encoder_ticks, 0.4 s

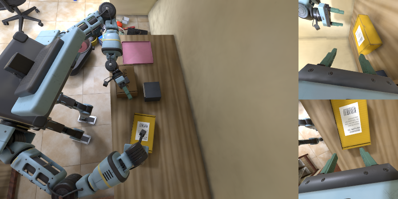R joints 117 25 -67 73 88 -103 -49, 604 -144 175, -3 17 -99, 99 13 0, 69. L joints 142 61 -126 138 -11 -31 3, 500 120 190, 70 -67 -24, -4 30 -95, 70. Torso joints 360. Base. Camera 585 -210 1022, 3 38 -92, 97 22 12
3378,2334,1283,2884,3053,872,1489,69,3668,2739,611,3620,1927,1701,2083,70,360,0,0,2048

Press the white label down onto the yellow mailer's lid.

done
